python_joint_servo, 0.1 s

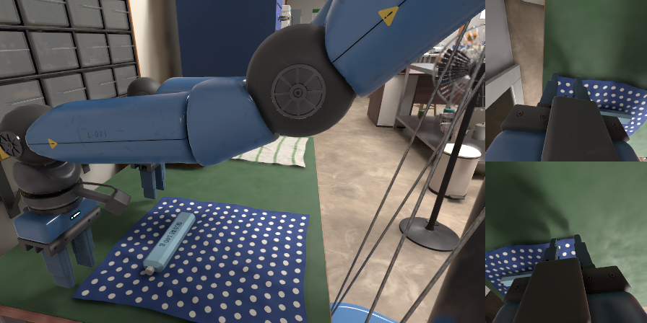R joints -10 29 62 -1 -87 19, 614 -128 802, 7 -1 -100, -16 -99 0, 32. L joints -9 38 46 0 -81 0, 652 124 801, 6 -1 -100, -16 -99 0, 32. Torso joints 691. Base. Camera 367 434 1129, 6 -91 -41, -100 -6 -1
right.servo_j([-0.171, 0.510, 1.076, -0.023, -1.522, 0.333])
right.gripper.move(0.032)
left.servo_j([-0.159, 0.666, 0.802, 0.000, -1.407, -0.005])
left.gripper.move(0.032)
torso.move(0.691)
base.move(0.000, 0.000, 0.000)

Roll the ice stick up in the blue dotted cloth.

right.servo_j([-0.169, 0.528, 0.972, -0.019, -1.458, 0.332])
left.servo_j([-0.160, 0.731, 0.610, 0.002, -1.297, -0.004])
